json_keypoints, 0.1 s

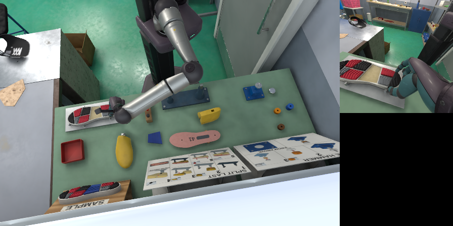R 211 -483 930, -22 -42 -88, -88 48 -1, 32, tips 15 15 124, 15 80 125, 7 45 62, -10 43 56, -22 42 51. Base. Camera 779 -410 1999, -32 15 -93, 56 83 -6
{"arm": {"points": [237.4, -432.2, 1035.4, 233.5, -495.3, 930.2, 187.8, -470.6, 929.9], "thumb": [14.8, 15.2, 124.3], "index": [15.4, 79.6, 125.4], "middle": [6.6, 44.8, 62.3], "ring": [-10.0, 42.5, 56.0], "little": [-21.8, 41.9, 50.9]}, "base": [0.0, 0.0, 0.000]}

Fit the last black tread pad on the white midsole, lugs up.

{"arm": {"points": [225.3, -431.5, 1021.7, 213.6, -484.2, 912.9, 182.6, -464.1, 912.8], "thumb": [16.1, 27.1, 123.4], "index": [15.6, 67.7, 123.6], "middle": [6.6, 44.8, 62.2], "ring": [-10.5, 42.1, 56.5], "little": [-21.2, 41.1, 51.6]}, "base": [0.0, 0.1, 0.000]}
